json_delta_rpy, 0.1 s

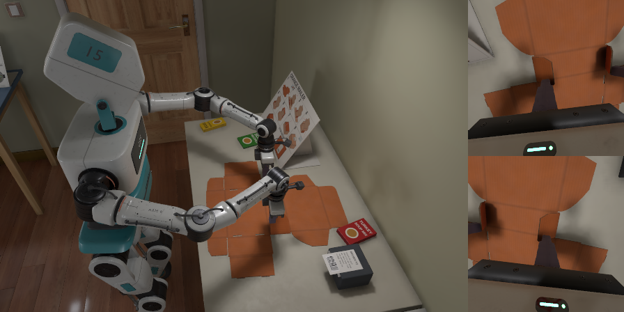R 596 -83 64, 0 13 -99, 3 -99 -13, 0. L 589 116 64, 1 -13 -99, 2 -99 13, 0. Base. Camera 446 -921 1156, 1 74 -67, 100 -3 -2

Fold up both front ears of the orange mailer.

{"right": {"position": {"x": -19.3, "y": -9.8, "z": 0.3}, "rotation": {"roll": -1.1, "pitch": -0.2, "yaw": -0.5}}, "left": {"position": {"x": -19.7, "y": 9.6, "z": -0.3}, "rotation": {"roll": 1.0, "pitch": -0.3, "yaw": 0.4}}}
